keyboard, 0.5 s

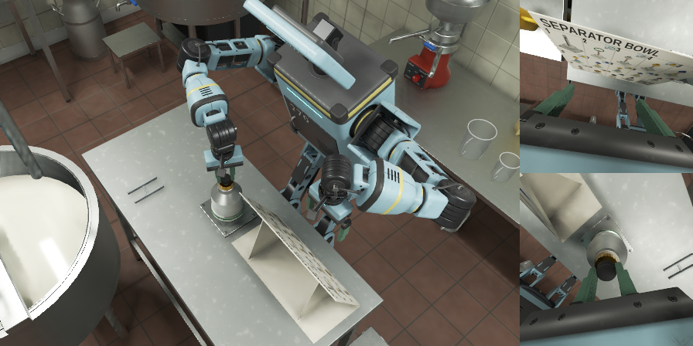R -98 1205 904, 1 100 0, -97 1 -22, 33. L 185 1078 664, 0 100 0, -61 0 79, 110. Base. Camera 1411, 1 79 61, 100 -1 0

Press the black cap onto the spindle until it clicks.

R> f12 x13
